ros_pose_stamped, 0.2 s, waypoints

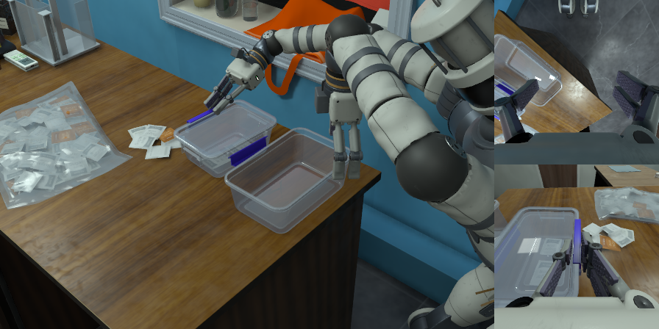R 582 -470 849, 68 60 -43, 66 -75 0, 15. L 344 -12 1016, 0 0 -100, 0 100 0, 120. Camera 511 858 1671, 0 -79 -61, -100 3 -4
right_pose: {position: {x: 0.5817, y: -0.4704, z: 0.8486}, orientation: {x: -0.793, y: -0.298, z: -0.498, w: 0.188}}
right_gripper: {position: 0.0150}
left_pose: {position: {x: 0.3436, y: -0.0115, z: 1.0164}, orientation: {x: 0.000, y: 1.000, z: 0.000, w: 0.001}}
left_gripper: {position: 0.1200}

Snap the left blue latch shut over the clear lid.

right_pose: {position: {x: 0.5875, y: -0.4740, z: 0.8476}, orientation: {x: -0.792, y: -0.301, z: -0.496, w: 0.189}}
right_gripper: {position: 0.0093}
left_pose: {position: {x: 0.3437, y: -0.0116, z: 1.0164}, orientation: {x: 0.000, y: 1.000, z: 0.000, w: 0.000}}
